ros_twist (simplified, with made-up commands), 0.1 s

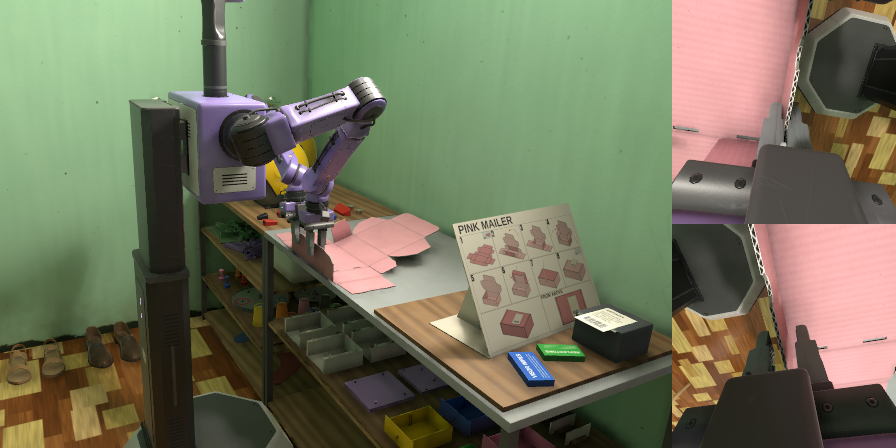R 335 -40 58, 0 0 -100, 100 0 0, 26. L 334 82 52, 0 -24 -97, -100 0 0, 7. Base. Camera -386 -1506 649, 45 84 -30, 89 -46 4

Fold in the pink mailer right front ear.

right_twist: {linear: {x: -0.059, y: -0.117, z: 0.134}, angular: {x: 0.00, y: 0.00, z: 0.00}}
right_gripper: {position: 0.026}
left_twist: {linear: {x: 0.000, y: 0.000, z: 0.000}, angular: {x: 0.00, y: 0.00, z: 0.00}}
left_gripper: {position: 0.000}
cmd_vel: {linear: {x: 0.000, y: 0.000}, angular: {z: 0.00}}
